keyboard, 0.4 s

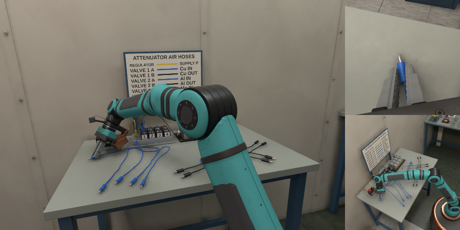R -355 361 801, -44 81 -40, -67 0 74, 11. Camera 380, -1 24 97, 100 4 0

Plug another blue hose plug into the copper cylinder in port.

> d43 r66 w10 i3 q3 l3 x11
